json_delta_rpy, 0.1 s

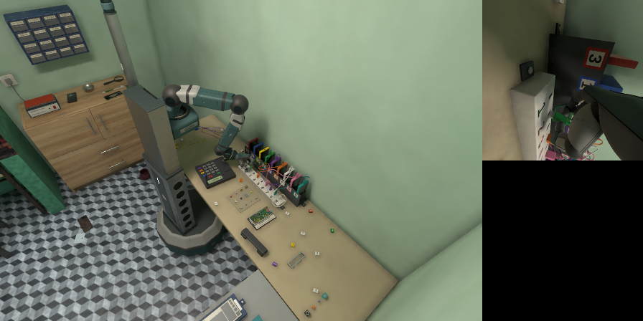R 309 -353 55, -3 -84 -54, 99 -9 8, 3, tips 19 34 106, 18 59 107, 7 46 62. Base. Camera -488 -1052 1249, 49 49 -73, 72 -70 1

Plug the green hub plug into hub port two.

{"arm": {"position": {"x": -0.3, "y": 0.2, "z": -0.5}, "grip": 0.00}}
